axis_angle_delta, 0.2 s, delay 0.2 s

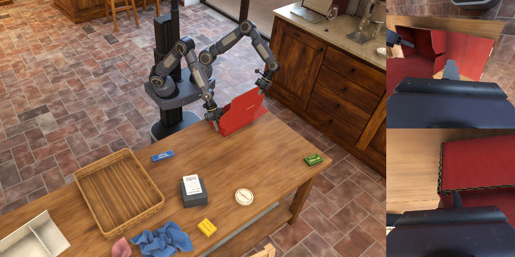R 546 -68 777, 52 1 -85, -3 100 0, 9. L 507 264 849, 2 -58 -82, -2 82 -58, 0. Base. Camera 1558 -955 2112, -58 40 -71, 57 82 0

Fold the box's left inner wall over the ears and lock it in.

right position: 0.1 0.1 -0.1; rotation: -0.05 -0.94 -0.33 0.6; gripper: 0.4
left position: 1.3 8.3 -4.3; rotation: -1.00 -0.02 -0.01 10.0; gripper: 0.0
base: 0.0 0.0 0.0
